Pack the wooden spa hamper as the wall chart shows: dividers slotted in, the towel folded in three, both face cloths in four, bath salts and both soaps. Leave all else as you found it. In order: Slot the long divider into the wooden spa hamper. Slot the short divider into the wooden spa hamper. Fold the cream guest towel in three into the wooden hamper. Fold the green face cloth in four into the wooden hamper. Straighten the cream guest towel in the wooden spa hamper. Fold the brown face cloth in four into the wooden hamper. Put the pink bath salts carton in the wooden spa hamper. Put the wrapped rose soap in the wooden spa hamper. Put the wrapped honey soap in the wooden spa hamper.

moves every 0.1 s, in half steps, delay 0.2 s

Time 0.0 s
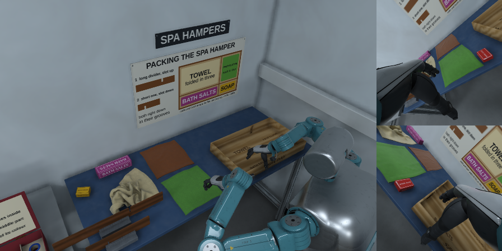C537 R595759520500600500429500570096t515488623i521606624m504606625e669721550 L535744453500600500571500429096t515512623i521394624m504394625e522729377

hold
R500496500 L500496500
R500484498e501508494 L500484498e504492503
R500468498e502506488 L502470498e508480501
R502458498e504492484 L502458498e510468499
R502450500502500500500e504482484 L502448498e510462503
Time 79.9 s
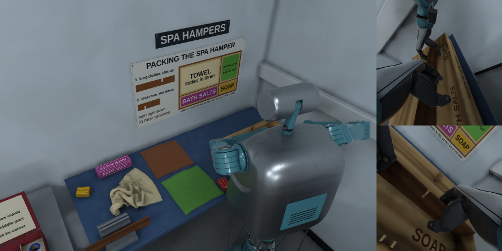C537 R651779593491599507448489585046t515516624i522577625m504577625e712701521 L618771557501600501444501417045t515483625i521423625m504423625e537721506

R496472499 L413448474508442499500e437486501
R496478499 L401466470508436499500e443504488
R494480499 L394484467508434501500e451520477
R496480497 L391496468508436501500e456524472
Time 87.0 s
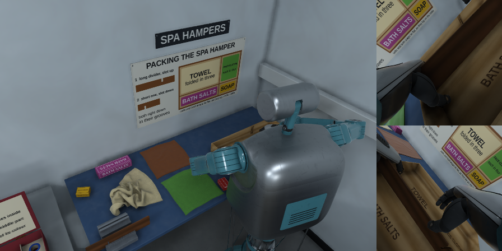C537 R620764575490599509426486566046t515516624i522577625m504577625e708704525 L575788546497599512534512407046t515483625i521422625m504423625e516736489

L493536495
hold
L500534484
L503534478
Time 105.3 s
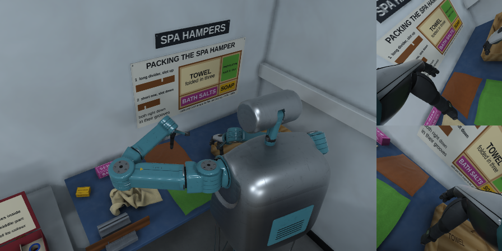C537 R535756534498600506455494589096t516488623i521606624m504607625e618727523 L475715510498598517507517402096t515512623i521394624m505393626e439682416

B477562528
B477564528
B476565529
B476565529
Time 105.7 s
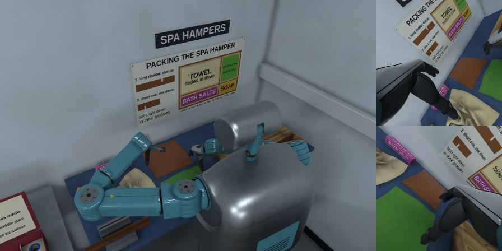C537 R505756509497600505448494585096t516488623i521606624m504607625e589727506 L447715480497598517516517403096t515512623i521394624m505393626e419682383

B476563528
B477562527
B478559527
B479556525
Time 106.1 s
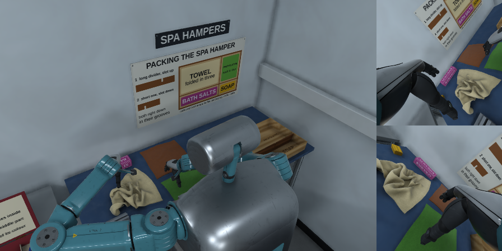C537 R477756481497600505440494580096t516488623i521606624m504607625e560727485 L422715447496598517524517405096t515512623i521394624m505394626e403682348

B481552523
B483547521
B485541519
B488535516
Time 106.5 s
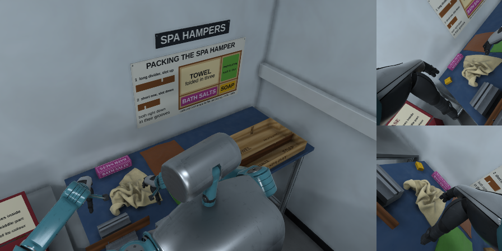C537 R456756456496600505435494575096t516488623i521606624m504607625e538727466 L403715418494598517531518407096t515512623i521394624m505394626e391682318

B490528513
B492521509
B495514506
B498507503
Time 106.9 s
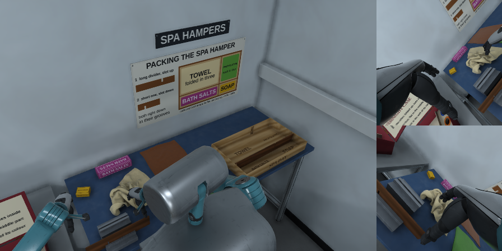C537 R445756442496600505432494573096t516488623i521606624m504607625e527727455 L394715401494598516535518408096t515512623i521394624m505394626e386682301

hold
hold
hold
hold
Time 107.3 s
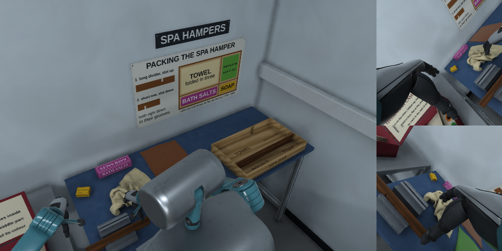C537 R443756440496600505431494572096t516488623i521606624m504607625e525727454 L393715400494598516535517408096t515512623i521394624m505394626e385682299

hold
hold
hold
hold
hold
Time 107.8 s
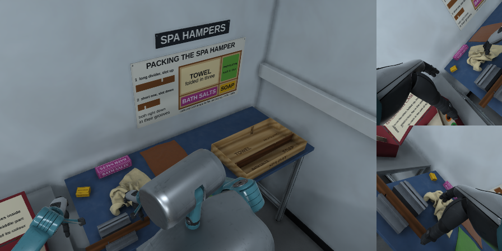C537 R443756440496600505431494572096t516488623i521606624m504607625e526727454 L393715399494598516535517408096t515512623i521394624m505394626e385682299

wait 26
R498500498t500510501i500490501m500494500 Lt500494501i500505501m500505499
R495502495500502500500t500515501i500484501m500489500 Lt500488501i500510501m500511499
R489502490500504500500t499515501i500485501m500488500 Lt500487501i500512501m499512500
R486502484500506500500t499513500i500487500m500488500 Lt500489501i500512500m499513501
R481504479500506500500t500513500i500487500m500488500 Li500511500m500513501
R479506479500508500500t500513500i500488500m500488500 Li500511500m500512500
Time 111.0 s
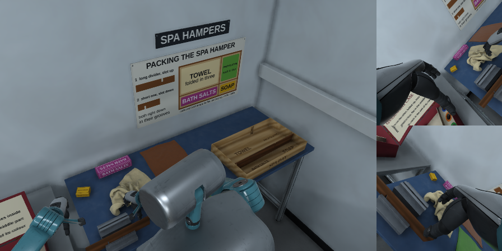C537 R442756439496600505433494574074t515503624i521590625m504595625e523728452 L393715399494598516535517408080t515501624i521406626m504405625e385682299

R479504477500508500500t500510500i500495500m500488500 Lt500499498i500511500m500512500
R477504477500508500500t500503500i500495500m500489500 Lt500494499i500510500m500506500
R477504477500508500500t500502500m500495500 Lt500491500i500505500m500506500
R477506477500508500500t500499500i500499500m499500500 Lt500490500i500503500
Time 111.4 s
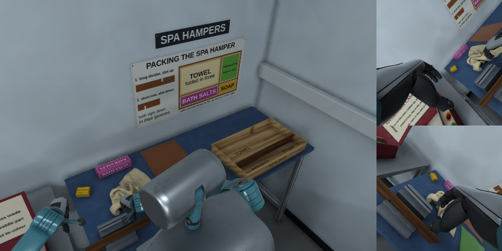C537 R437757434496600505437494577046t515517624i521578625m504580625e516729447 L393715399494598516535517408059t515495625i521421626m504421626e385682299

R477506477500508502500t500507499i500496499m500499499 Lt500500499i500502500m500501500
R477506479500508502500t500501500i500499500m500498500 Lt500494499i500507499m500504499
R479512479500506500500t500505500i500497500 Lt500499500i500501500m500501500
R481520479500506500500t500498500i500501500 Lt500495500
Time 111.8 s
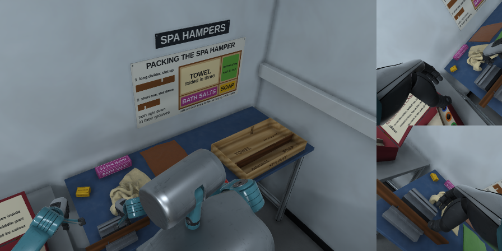C537 R432758429496600505442494581039t515520624i521573625m504576625e510729442 L393715399494598516535517408047t515487624i521426626m504424626e385682299

R482528481i500501500e486502482 Lt500494500i500501500m500501500
R486532486500502500500t500498500 Lt501486498i500508498m500505498
R491526493 Lt500499500i500499500m500499500
R495518495 Lm500498500
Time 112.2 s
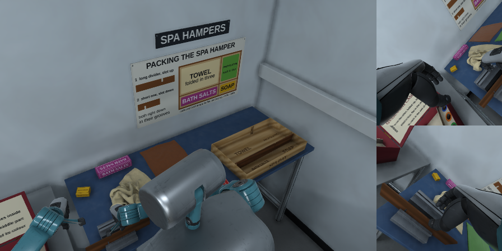C537 R428763425497600505445494583040t515520624i521574625m504575625e507730437 L393715399494598516535517408038t515480624i521428625m504427625e385682299

R498508498 Li500494501m500497501
hold
hold
R500500500
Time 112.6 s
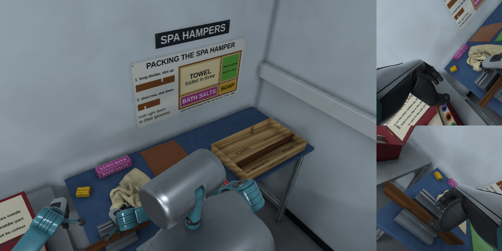C537 R427766424497600505445494583040t515519624i521574625m504575625e506731436 L393715399494598516535517408039t515480624i521426625m504426625e385682299

Rt500503500i500498500m500497500
R500506500t500505500i500496500m500495500
R500512500m500495500
R500524500t500504500i500496500m500495500
R500534500t500504500i500496500m500496500
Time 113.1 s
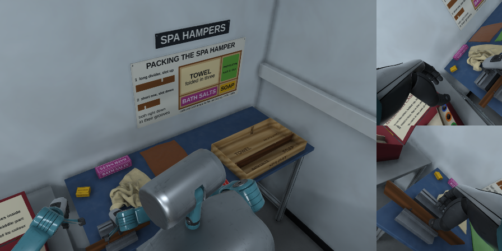C537 R427768424497600505445494583032t515523624i521571625m504570625e507731436 L393715399494598516535517408040t515481624i521426625m504426625e385682299

R500540500
R500538500t500503500i500499500
R500528498t500501500i500499500
R500516498t500502500m500499500
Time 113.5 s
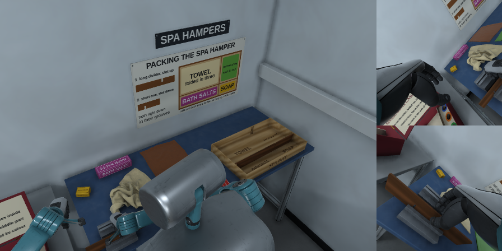C537 R427775424497600505445494583025t515527624i521567625m504566625e508733434 L393715399494598516535517408040t515481624i521426625m504426625e385682299

R500508500t500499500m499500500
Rt500499500m500501500
Rt500499500m500501500
Rt500503500i501499500m500497500
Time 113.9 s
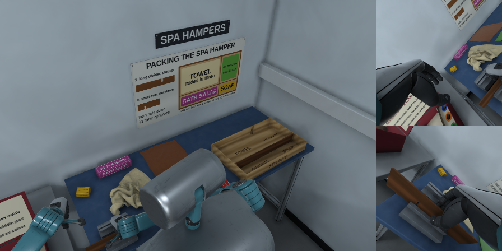C537 R427778424497600505445494583024t515527624i521566625m504567625e509734434 L393715399494598516535517408040t515481624i521426625m504426625e385682299

Rt500505500i501497500m500495500
Ri500497500m500495500
Rt500504500i500496500m500495500
Rt500504500i500496500m500495500
Rt500504500i500496500m500495500
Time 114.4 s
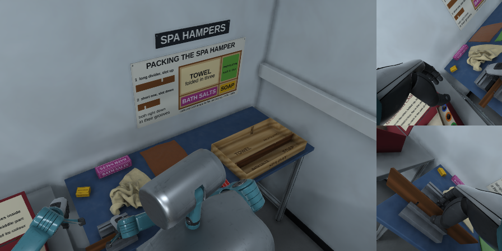C537 R427778424497600505445494583016t515532624i521564625m504562625e509734434 L393715399494598516535517408040t515481624i521426625m504426625e385682299

Rt500504500i500496500m500495500
Rt500504500i500496500m500495500
Rt500504500i500496500m500495500
Rt499504500i500496500m500496500
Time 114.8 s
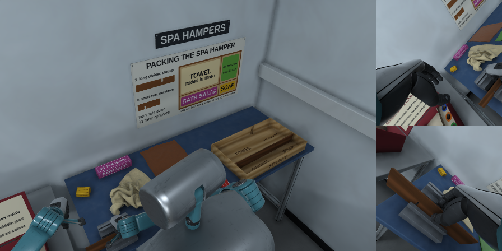C537 R427778424497600505445494583006t516536624i521559625m504556626e509734434 L393715399494598516535517408040t515481624i521426625m504426625e385682299

Rt499499500i500496500m500500499
Ri500496500
Rt500504499i500499500m500497499
Rt501509498i500499499m500496499
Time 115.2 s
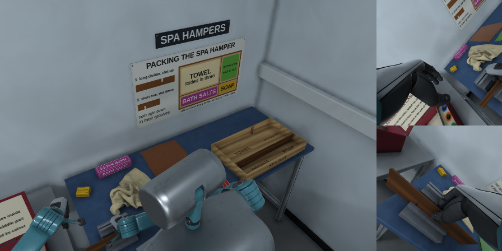C537 R427778424497600505445494583003t515537625i521554625m504554626e509734434 L393715399494598516535517408040t515481624i521426625m504426625e385682299

Rt501513497i499497498m500495499
Ri499495498m501495498
Rt501510497
R500494500m501494497
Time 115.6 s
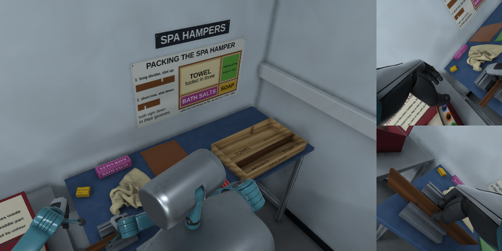C537 R427778424497600505445494583000t515539625i521554625m503554626e509734434 L393715399494598516535517408040t515481624i521426625m504426625e385682299

R500488500
R500476500
R500462500e490486513
R500444500
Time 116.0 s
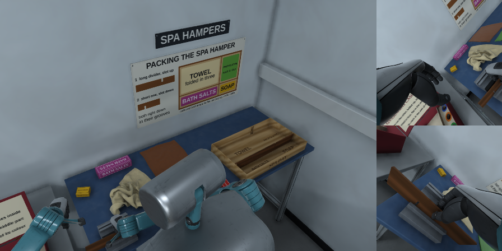C537 R427776424497600505445494583000t515539625i521554625m504554626e508734434 L393715399494598516535517408040t515481624i521426625m504426625e385682299

R500432500
R498432500
R500440500
R500456500
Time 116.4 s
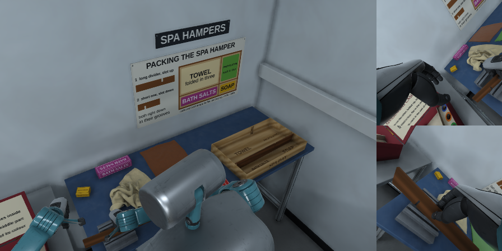C537 R427764424496600505445494583000t516539625i521554625m504553626e505730437 L393715399494598516535517408040t515481624i521426625m504426625e385682299

R500472500
hold
hold
R500500500
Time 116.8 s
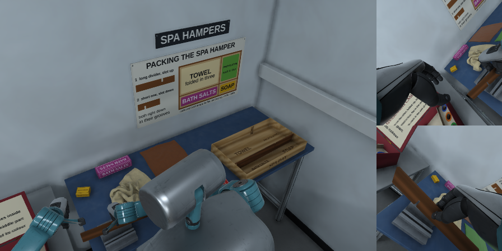C537 R427755424497600505445494583000t516539625i521554625m504553626e504728437 L393715399494598516535517408040t515481624i521426625m504426625e385682299

hold
hold
B501496499
B503489498
B505482498
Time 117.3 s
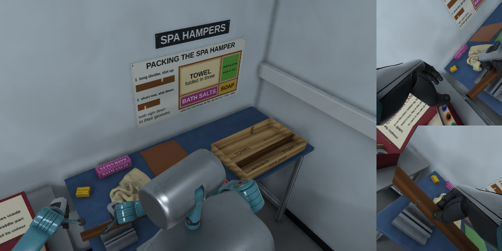C537 R428755424497600505445494583000t516539625i521554625m504553626e504728438 L393715400494598516535517408040t515481624i521426625m504426625e386682299

B507475497
B509467495
B511461494
R502500502 B512456494
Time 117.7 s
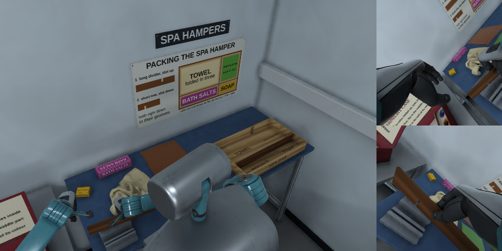C537 R434755434497600505446494584000t516539625i521554625m504553626e511728447 L400715410494598516534518408040t515481624i521426625m504426625e391682310

B513450493
B514445492
B516441492
B517438492
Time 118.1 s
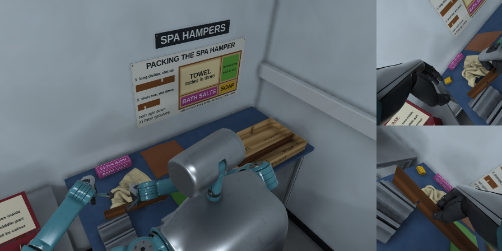C537 R449755455497600505448494585000t516539625i521554625m504553626e526728466 L414715431494598516532517407040t515481624i521426625m504426625e403682331

Rt499509497 B517436491
B517434490
B518433490
B518433491
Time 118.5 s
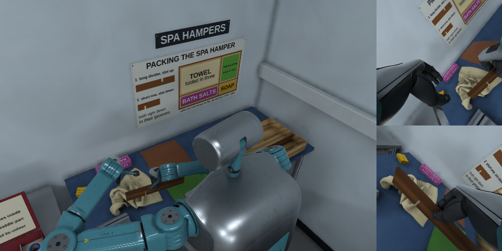C537 R469755481497600505450494586000t515539625i521554625m504553626e546728490 L433715458495598517530517406040t515481624i521426625m504426625e420682359

B518434491
B518435491
B517438491
B516441491
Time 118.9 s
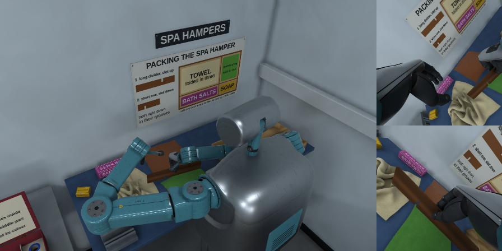C537 R490755508497600505453494588000t515539625i521554625m504553626e568728514 L454715486495598517527517405040t515481624i521426625m504426625e437682387

B514445492
B513449493
B512454493
B511460494
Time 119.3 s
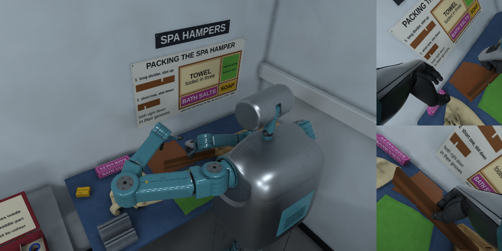C537 R509755529497600505455494589000t515539625i521554625m504553626e586728534 L472715509495598517525517405040t515481624i521426625m504426625e453682410

B509467495
B508473496
B506480497
B503488499
